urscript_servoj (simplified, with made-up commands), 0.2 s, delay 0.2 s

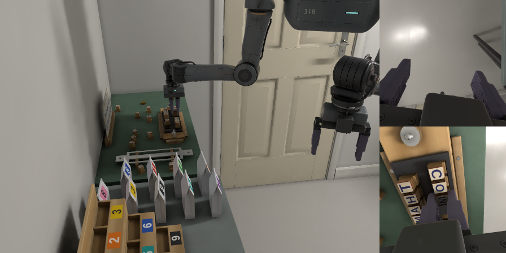R joints 1 1 90 90 42 -93 23, 1 -616 57, 5 2 -100, -42 91 0, 17. L joints 34 -14 -17 78 -3 -115 25, 565 30 291, 0 0 -100, 0 -100 0, 94. Torso joints 670. Base. Camera 1365 -97 773, -83 -27 -48, -30 95 -2
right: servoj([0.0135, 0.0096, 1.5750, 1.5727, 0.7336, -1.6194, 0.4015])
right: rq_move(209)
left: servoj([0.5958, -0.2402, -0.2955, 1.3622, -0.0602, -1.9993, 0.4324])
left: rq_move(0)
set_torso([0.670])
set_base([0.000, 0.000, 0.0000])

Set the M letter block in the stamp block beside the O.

right: servoj([0.0139, 0.0123, 1.5775, 1.5695, 0.7322, -1.6212, 0.4004])
right: rq_move(179)
